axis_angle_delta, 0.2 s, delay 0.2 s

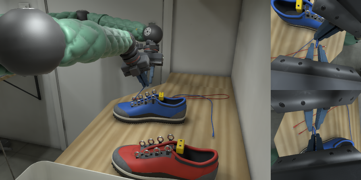R 757 314 110, 36 29 -89, 93 -12 34, 4. L 763 352 109, -5 -49 -87, -99 11 0, 14. Base. Camera 862 -610 467, -15 91 -38, 99 15 -1

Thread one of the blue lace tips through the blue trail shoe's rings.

right position: 0.0 0.0 0.0; gripper: 0.0
left position: 0.0 -0.1 0.0; rotation: -0.18 -0.75 0.63 0.1; gripper: 0.0
base: 0.0 0.0 0.0
